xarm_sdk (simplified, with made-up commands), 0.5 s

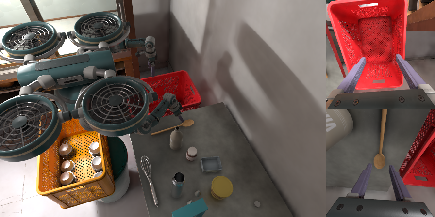R 482 -74 99, 36 2 -93, -5 100 0, 45. L 397 295 184, 0 0 -100, 0 100 0, 80. Camera 146 -770 1192, 18 58 -80, 96 -29 1
right.set_servo_cartesian([481.7, -73.8, 98.8, -179.9, 21.4, -176.8])
right.set_gripper_position(478)
left.set_servo_cartesian([397.3, 295.2, 183.5, -180.0, 0.0, -180.0])
left.set_gripper_position(850)

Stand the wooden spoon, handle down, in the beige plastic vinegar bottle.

right.set_servo_cartesian([481.4, -73.7, 75.2, -179.9, 21.3, -176.9])
left.set_servo_cartesian([396.9, 295.2, 160.6, -180.0, 0.0, -180.0])
